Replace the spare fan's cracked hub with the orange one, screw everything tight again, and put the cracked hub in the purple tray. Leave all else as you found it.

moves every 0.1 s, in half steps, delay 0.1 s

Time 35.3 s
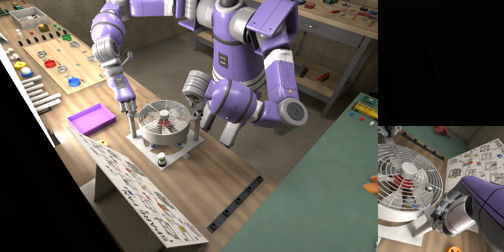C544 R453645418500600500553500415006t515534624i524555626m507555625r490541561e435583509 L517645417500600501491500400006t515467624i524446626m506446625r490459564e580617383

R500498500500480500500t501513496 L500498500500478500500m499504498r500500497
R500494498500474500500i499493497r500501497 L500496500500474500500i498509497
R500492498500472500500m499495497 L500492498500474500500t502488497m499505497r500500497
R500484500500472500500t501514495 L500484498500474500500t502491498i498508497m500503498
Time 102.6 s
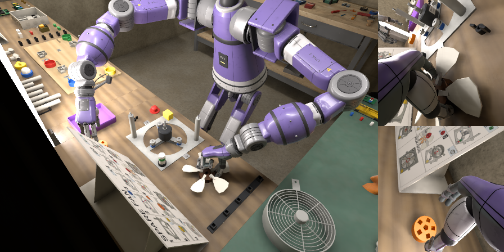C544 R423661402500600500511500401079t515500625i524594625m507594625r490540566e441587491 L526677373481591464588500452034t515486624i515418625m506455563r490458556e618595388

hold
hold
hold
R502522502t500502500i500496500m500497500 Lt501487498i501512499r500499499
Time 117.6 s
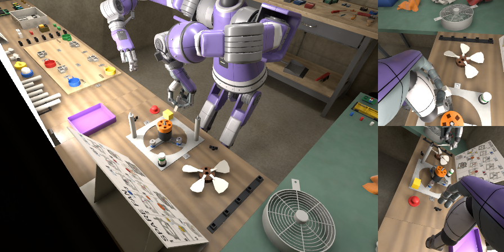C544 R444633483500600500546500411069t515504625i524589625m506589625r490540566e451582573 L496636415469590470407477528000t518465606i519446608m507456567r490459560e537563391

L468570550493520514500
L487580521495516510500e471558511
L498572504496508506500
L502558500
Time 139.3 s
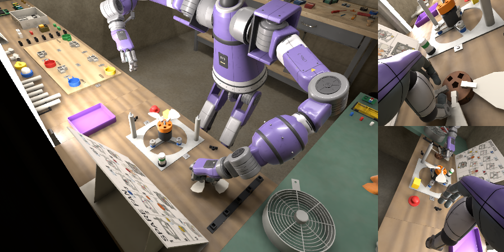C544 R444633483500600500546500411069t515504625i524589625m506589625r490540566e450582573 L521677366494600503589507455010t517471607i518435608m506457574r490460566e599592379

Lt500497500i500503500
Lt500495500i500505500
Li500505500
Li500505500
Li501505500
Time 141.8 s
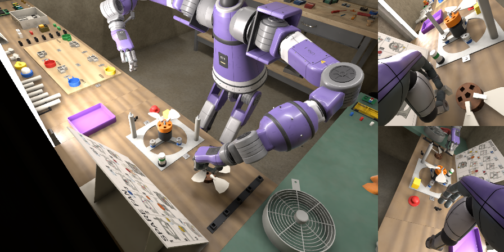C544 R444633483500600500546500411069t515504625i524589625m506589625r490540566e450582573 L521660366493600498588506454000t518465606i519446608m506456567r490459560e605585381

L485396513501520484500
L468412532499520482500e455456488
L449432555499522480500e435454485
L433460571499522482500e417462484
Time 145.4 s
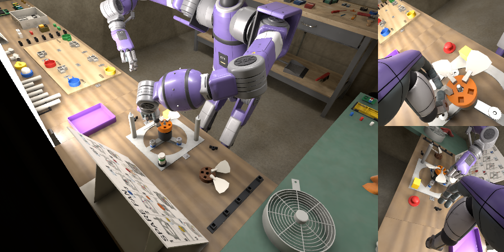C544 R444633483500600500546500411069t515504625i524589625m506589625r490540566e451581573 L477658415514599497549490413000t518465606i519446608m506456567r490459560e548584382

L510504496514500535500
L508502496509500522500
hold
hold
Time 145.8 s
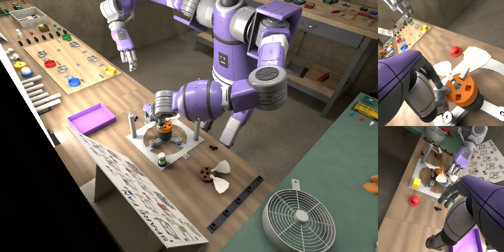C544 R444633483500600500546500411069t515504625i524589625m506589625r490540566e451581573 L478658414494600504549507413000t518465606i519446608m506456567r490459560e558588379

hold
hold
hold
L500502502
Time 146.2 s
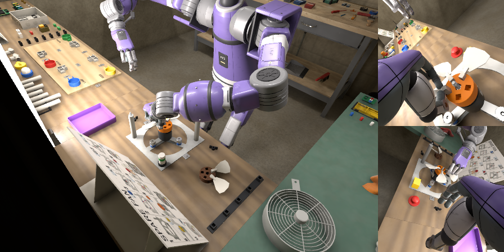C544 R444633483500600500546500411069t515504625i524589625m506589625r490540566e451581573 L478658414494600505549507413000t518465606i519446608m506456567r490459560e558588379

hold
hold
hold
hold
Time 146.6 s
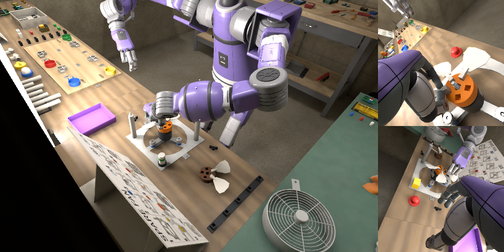C544 R444633483500600500546500411069t515504625i524589625m506589625r490540566e450581573 L478659415494600505549507413000t517465606i519446608m506456567r490459560e558588379

hold
hold
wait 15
L502504500500498500500
L504508500500496500500
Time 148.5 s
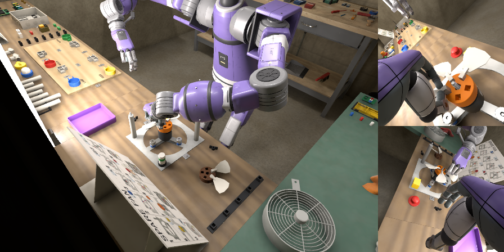C544 R444633483500600500546500411069t515504625i524589625m506589625r490540566e451581573 L478659415494600505549507413000t517465606i519446608m506456567r490459560e558588379

L502510500
L500510500t501498499i500503499
L500508500t500499500i500501500
Lt500501500i500499500
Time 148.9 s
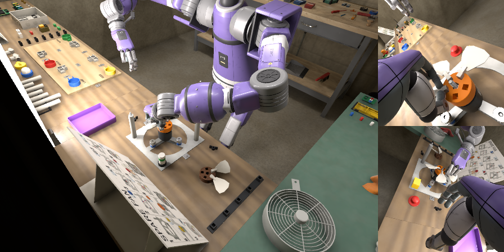C544 R444633483500600500546500411069t515504625i524589625m506589625r490540566e451581573 L478661415494600505551507414000t518465606i519446608m506456567r490459560e558590379

Lt500502500i500498500
Lt500502500i500498500
Lt500503500i500497500
Lt500505500i499493500m500500501r500500501
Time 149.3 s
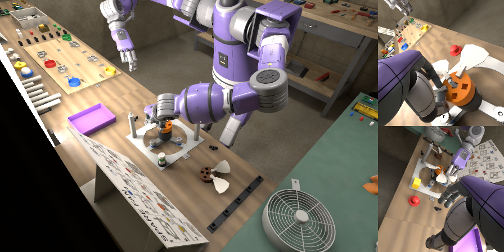C544 R444633483500600500546500411069t515504625i524589625m506589625r490540566e451581573 L478661415494600505550507414002t517467606i519444608m506456567r490459560e558590379

Lt500506500i499492499m500500504r500501503
Lt500504500m500500506r500501505
hold
L500496500m500500504r500500503
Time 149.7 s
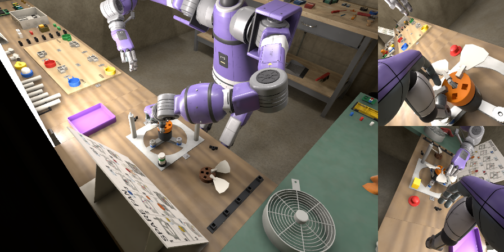C544 R444633483500600500546500411069t515504625i524589625m506589625r490540566e450581573 L478661415494600505550507414012t517473606i518436607m506457571r490460563e558590379

L500474500r500500502
L502450498500496500500t500499500
L509440490500482500500t500498500e532454490
L521444481500470500500e548450490
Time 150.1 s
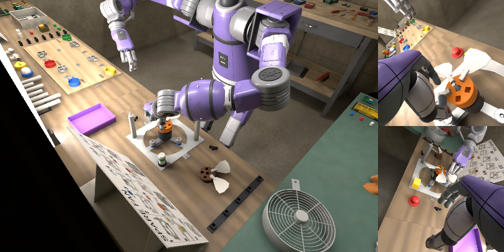C544 R444633483500600500546500411069t515504625i524589625m506589625r490540566e451581573 L478656414494600505551507414012t517473606i518435607m506457574r490460566e559587378

L529462475500464500500e558458491
L533478472502462500500
L538492468502462500500
L542494462502462500500
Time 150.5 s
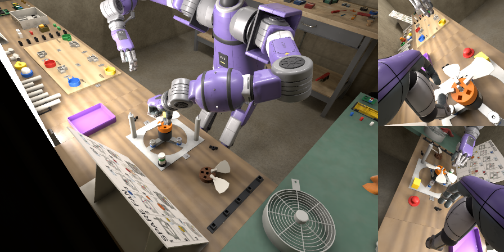C544 R444633483500600500546500411069t515504625i524589625m506589625r490540566e451582573 L485647409493600503573507432010t517471606i518435607m506457574r490460566e574577376

L546498458500462500500
L550500453500462500500e566478507
L552500453500462500500e569486509
L550500453502462500500e573504510
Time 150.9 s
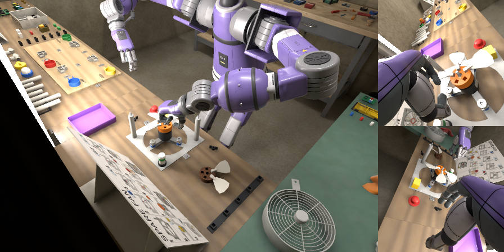C544 R444633483500600500546500411069t515504625i524589625m506589625r490540566e451581573 L493647401492600502587508452010t517471606i518435607m506457574r490460566e585575377

L552504453502464498500e573520512
L550496451500462500500e573522516
Re500502500 L552502453500462498500
L552500453500462498500
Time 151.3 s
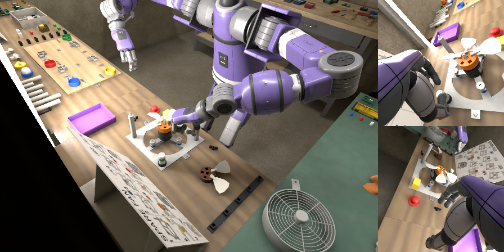C544 R444633483500600500546500411069t515504625i524589625m506589625r490540566e450582573 L504646391492600500597508477010t517471606i518435607m506457574r490460566e600577379

L550496453500462500500
L552506453502462500500
L550500453500464500500
L550500453500464500500
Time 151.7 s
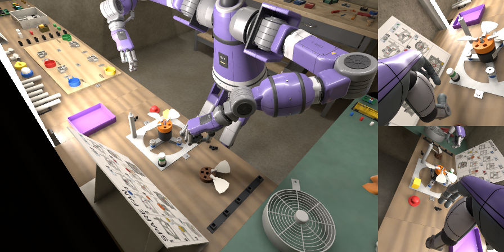C544 R444633483500600500546500411069t515504625i524589625m506589625r490540566e450582573 L514647381492600499600508505010t517471606i518435607m506457574r490460566e614580385

L548506456500462500500
L542512462500462500500
L536518466500460500500
L531526472500462498500
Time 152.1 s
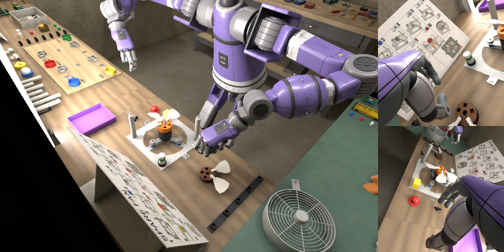C544 R444633483500600500546500411069t515504625i524589625m506589625r490540566e450582573 L524648372492600497595508531010t517471606i518435607m506457574r490460566e623584390

L525538477502462498500
L519546483502462500500
L509554490500462502500
L504560494500464500500
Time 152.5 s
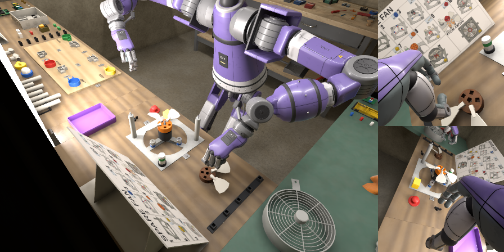C544 R444633483500600500546500411069t515504625i524589625m506589625r490540566e450582573 L530655367494600496582507556010t517471606i518435607m506457574r490460566e624585391

L500564498500474500500
L500558500500486500500
L500536502500494500500
L500514500
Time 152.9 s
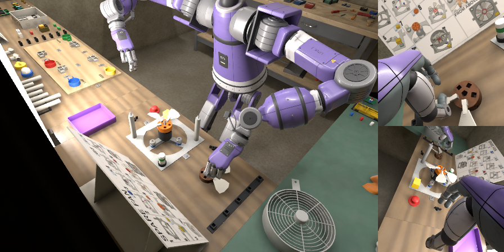C544 R444633483500600500546500411069t515504625i524589625m506589625r490540566e450582573 L530669366495600495570507571010t517471606i518435607m506457574r490460566e617587386

hold
hold
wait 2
L500498500
hold
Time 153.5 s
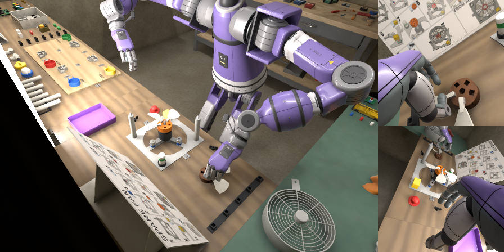C544 R444633483500600500546500411069t515504625i524589625m506589625r490540566e450582573 L530669366495600495570507571010t517471606i518435607m506457574r490460566e616587386

hold
hold
L498516500
L498534500500502500500
L498538500
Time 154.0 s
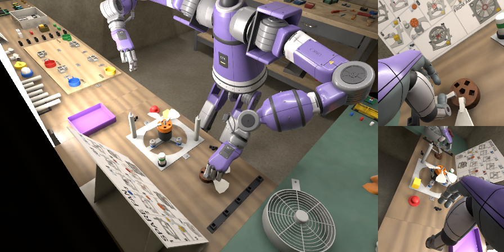C544 R444633483500600500546500411069t515504625i524589625m506589625r490540566e450582573 L530670366495600495570507571010t517471606i518435607m506457574r490460566e616587386

L500530500
L500516502
L500506502
hold
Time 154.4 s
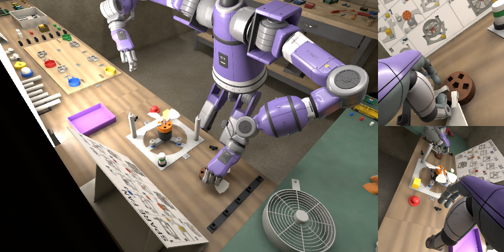C544 R444633483500600500546500411069t515504625i524589625m506589625r490540566e450582573 L530677366495600495570507571010t517471606i518435607m506457574r490460566e613589384

Lt500498500i500502500
Lt500496500i500504500
Lt500496500i500504500
Lt500496500i500505500
Li500505500
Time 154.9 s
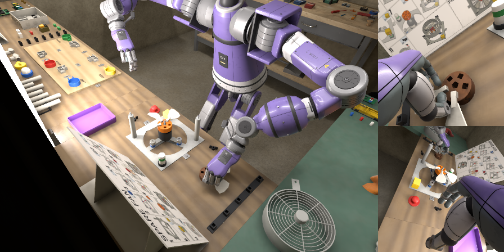C544 R444633483500600500546500411069t515504625i524589625m506589625r490540566e450582573 L530677366495600495570507571005t518468606i518439607m506457574r490460566e613589384

Lt500498500
Lt500498500i501505500
Lt500498500i501505500
Lt500497500i501505500
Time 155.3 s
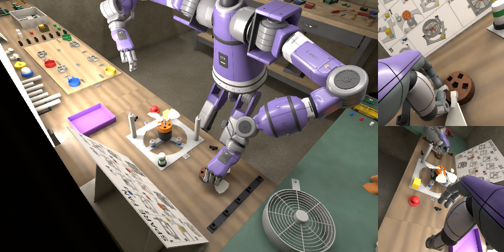C544 R444633483500600500546500411069t515504625i524589625m506589625r490540566e450582573 L530677366495600495570507571000t518465606i518443608m506457574r490460566e613589384

Lt500500499i500501499
Lt500498498i500501498m500500497r500500497
hold
Lt501496499i501503499m500500497r500500497
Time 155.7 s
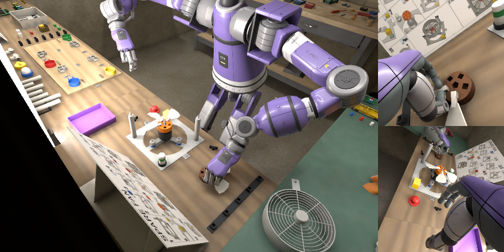C544 R444633483500600500546500411069t515504625i524589625m506589625r490540566e450582573 L530676366495600495570507571000t517465606i519445608m506457573r490460565e613589384

Lm500500497r500500497
Lm500500497
Lm500500497r500499497
Lm500500497
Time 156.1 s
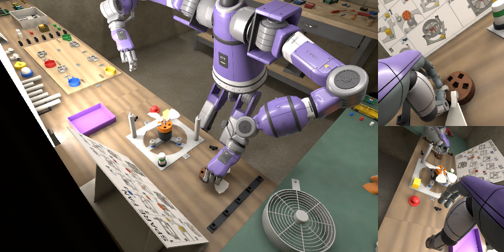C544 R444633483500600500546500411069t515504625i524589625m506589625r490540566e451582573 L530677366495600495570507571000t518464606i520445608m507456569r490460561e613589384

L498492500496500496500
L498484500492500492500
L498474500
L500468500
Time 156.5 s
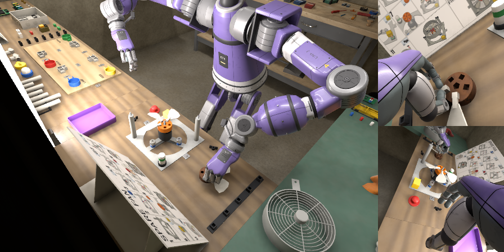C544 R444633483500600500546500411069t515504625i524589625m506589625r490540566e451582573 L530675366497600492571507570000t518464606i520445608m507456566r490459559e613589384

L502454500
L500436500
L500416498506506498500
L500404498510512496500
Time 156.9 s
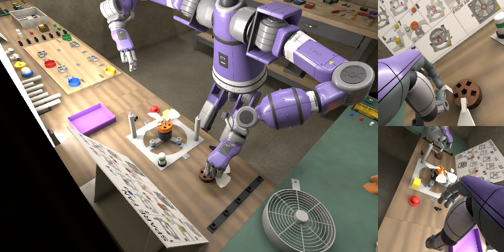C544 R444633483500600500546500411069t515504625i524589625m506589625r490540566e450582573 L530663366498600492571507570000t518464606i520445608m507457566r490459559e619586387

L496400500514516495500
L488400507516518493500
L469410526518522493500
L450432545518522493500
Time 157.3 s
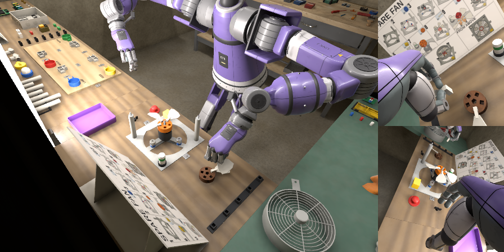C544 R444633483500600500546500411069t515504625i524589625m506589625r490540566e451582573 L529645367501600500578499563000t518464606i520445608m507457566r490459559e622583389

L433458559518520495500
L425482568516518495500e426468464
L421496572514518495500e412470464
L419498572514518495500e408470468
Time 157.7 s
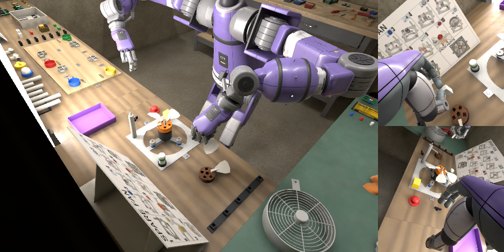C544 R444633483500600500546500411069t515504625i524589625m506589625r490540566e450581573 L517635378506599511586489550000t518464606i520445608m507457566r490459559e610578383

L423502572514516495500e411480474
Re500494500 L421498572514516497500e407480483
L423506572516516495500e403488487
L423510568516518495500e404492493
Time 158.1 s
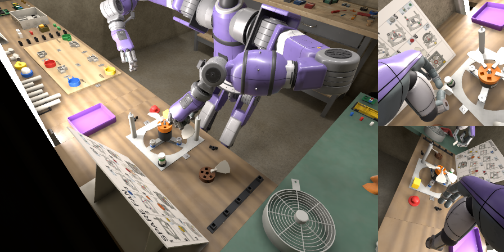C544 R444633483500600500546500411069t515504625i524589625m506589625r490540566e450582573 L501635394512597520591481538000t518464606i520445608m507457566r490459559e591573378

L431536563516520495500
L442554551516520497500
L467570530514516497500
L487576511510510498500
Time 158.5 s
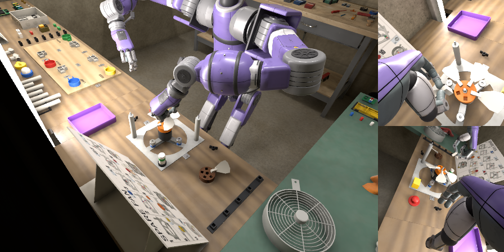C544 R444633483500600500546500411069t515504625i524589625m506589625r490540566e450581573 L486643408520593530594474520000t518464606i520445608m507457566r490459559e569577377

L498566500504504500500
L502552498e492520500
L502528500
L500510500
